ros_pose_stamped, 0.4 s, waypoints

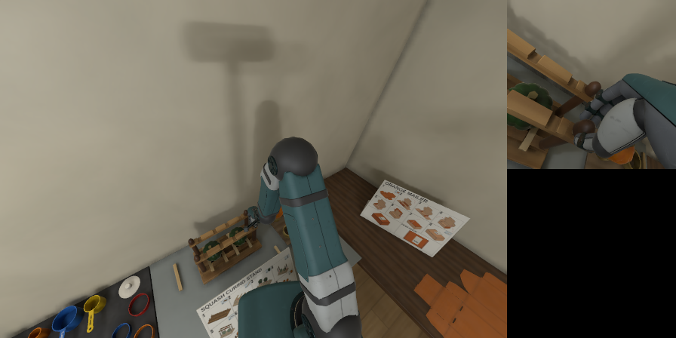R 465 131 246, -7 -3 -100, 96 28 -8, 17, tips 15 30 124, 24 61 125, 6 62 125. Base. Camera 23 167 1033, 73 -6 -68, -8 -100 0
pose: {position: {x: 0.4649, y: 0.1307, z: 0.2455}, orientation: {x: -0.598, y: -0.801, z: 0.034, w: 0.021}}
gripper: {position: 0.0170}
thumb: {thumb_x: 0.0150, thumb_y: 0.0296, thumb_z: 0.1243}
index: {index_x: 0.0239, index_y: 0.0612, index_z: 0.1253}
middle: {middle_x: 0.0062, middle_y: 0.0620, middle_z: 0.1252}
base: {forward: 0.0000, left: 0.0000, turn_left: 0.000}

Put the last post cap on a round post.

pose: {position: {x: 0.4649, y: 0.1307, z: 0.2355}, orientation: {x: -0.602, y: -0.798, z: 0.028, w: 0.019}}
gripper: {position: 0.0028}
thumb: {thumb_x: 0.0161, thumb_y: 0.0446, thumb_z: 0.1201}
index: {index_x: 0.0227, index_y: 0.0547, index_z: 0.1234}
middle: {middle_x: 0.0058, middle_y: 0.0544, middle_z: 0.1220}
base: {forward: 0.0000, left: 0.0000, turn_left: -0.001}
